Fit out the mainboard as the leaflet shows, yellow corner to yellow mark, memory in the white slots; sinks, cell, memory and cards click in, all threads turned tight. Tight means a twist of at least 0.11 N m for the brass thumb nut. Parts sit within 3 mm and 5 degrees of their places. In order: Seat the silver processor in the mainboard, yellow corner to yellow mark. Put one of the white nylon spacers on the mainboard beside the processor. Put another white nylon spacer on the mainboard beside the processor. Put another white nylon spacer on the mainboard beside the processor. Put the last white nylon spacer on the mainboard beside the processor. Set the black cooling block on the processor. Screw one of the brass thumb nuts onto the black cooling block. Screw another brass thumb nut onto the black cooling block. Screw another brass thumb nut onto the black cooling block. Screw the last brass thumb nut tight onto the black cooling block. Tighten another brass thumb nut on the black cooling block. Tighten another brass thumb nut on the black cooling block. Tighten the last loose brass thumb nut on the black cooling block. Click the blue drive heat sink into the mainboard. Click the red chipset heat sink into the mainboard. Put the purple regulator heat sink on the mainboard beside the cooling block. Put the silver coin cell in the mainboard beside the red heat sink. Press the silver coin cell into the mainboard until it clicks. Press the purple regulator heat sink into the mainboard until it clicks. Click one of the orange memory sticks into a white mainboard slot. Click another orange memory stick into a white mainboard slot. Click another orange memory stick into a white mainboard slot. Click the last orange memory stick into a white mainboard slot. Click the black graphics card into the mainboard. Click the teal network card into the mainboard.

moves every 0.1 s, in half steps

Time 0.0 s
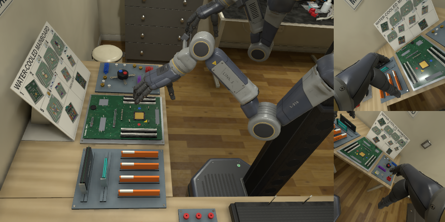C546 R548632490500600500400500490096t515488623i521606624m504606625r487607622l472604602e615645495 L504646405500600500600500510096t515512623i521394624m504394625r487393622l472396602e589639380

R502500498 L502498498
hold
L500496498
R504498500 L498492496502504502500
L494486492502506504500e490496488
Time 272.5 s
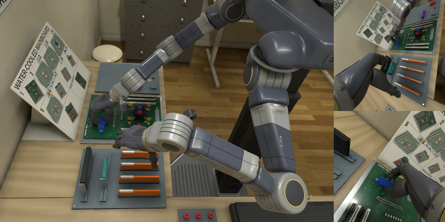C546 R455699419498600499400498496015t515532624i525562626m506563624r490543556l478542551e517656492 L496659357500600500576500435096t515512623i521394624m504394625r487393622l472396602e582638322

R502524504
R502528504
R502530502
R502532504
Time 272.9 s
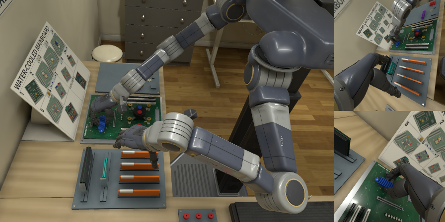C546 R455700419497600499400497496015t515532624i525561625m506562624r490543556l478542551e517656491 L496659357500600500576500435096t515512623i521394624m504394625r487393622l472396602e582638322

hold
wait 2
R502524504
R502516504
R502506504
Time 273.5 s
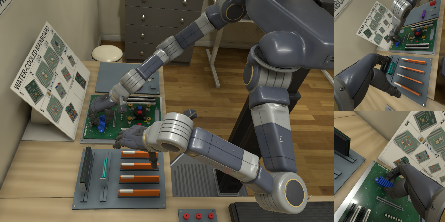C546 R455700419498600499400498496015t515532624i525561625m506562624r490543556l478542551e517656491 L496659357500600500576500435096t515512623i521394624m504394625r487393622l472396602e582638322

R502500504
R502498502
R502496502
hold
R502496502
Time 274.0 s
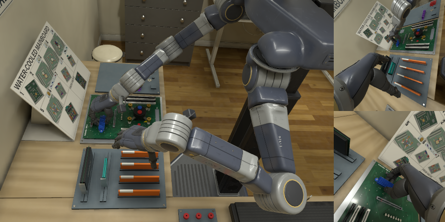C546 R455699419499600500400499496015t515532624i525561625m506562624r490543556l478542551e517656491 L496659357500600500576500435096t515512623i521394624m504394625r487393622l472396602e582638322

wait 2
Rt504531487i497485494m500486494
Rt499500500i500499500m500499500
Rt500499500i500501500m500501500
Rt500498500i500503500m499502500
Rt500498499i500503499m499503499
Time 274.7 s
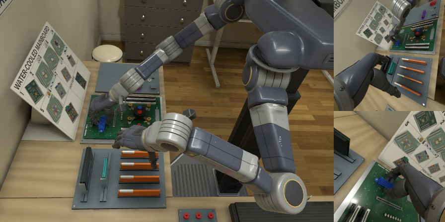C546 R455699419499600500400499496021t515529625i525564626m506565625r490543556l478542551e517656491 L496659357500600500576500435096t515512623i521394624m504394625r487393622l472396602e582638322

Rt500492499i500507500m500508500r500499502l500499501
Ri499507500m500509500r500497503l500500503
Rt500495500i499504500m501505501r500498506l500499503
Rt500499501m501499501r500499504l501498506
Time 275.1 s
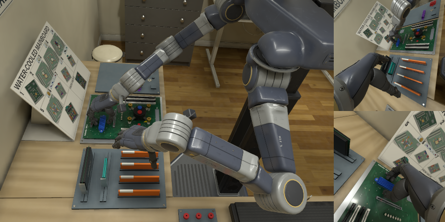C546 R455699419499600500400499496035t515522624i524571625m506573625r490540560l478541553e517656491 L496659357500600500576500435096t515512623i521394624m504394625r487393622l472396602e582638322

Rt500501500
R502490502m500498500r500500502l500500503
R502474502r500500502l500500502
R502462502r500500502e486484502
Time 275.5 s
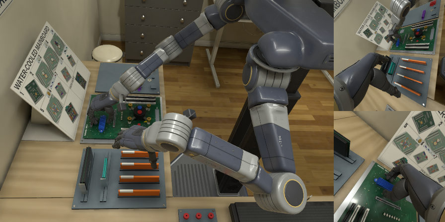C546 R455696419499600500400499496033t515523624i524571625m506571626r490540563l478540558e516655491 L496659357500600500576500435096t515512623i521394624m504394625r487393622l472396602e582638322

R502460502r500500502
R502468504r500500502
hold
R502496502
